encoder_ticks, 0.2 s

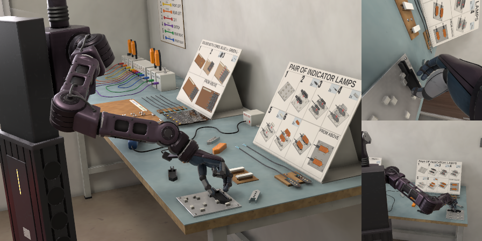R joints 112 147 -123 103 -136 28 170, 109 -625 29, -10 -48 -87, 94 -33 7, 26, tips 12 19 105, 20 59 105, 5 57 105, -9 36 47, -18 35 43. Torso joints 661. Base. Camera -876 -1656 615, 62 74 -26, 75 -66 -7
3322,3722,645,3215,500,2371,3978,26,12,19,105,20,59,105,5,57,105,-9,36,47,-18,35,43,661,0,0,2048

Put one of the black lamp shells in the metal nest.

3269,3716,699,3257,533,2398,3993,50,12,8,105,20,70,105,5,70,105,-9,35,50,-18,34,46,661,0,0,2048
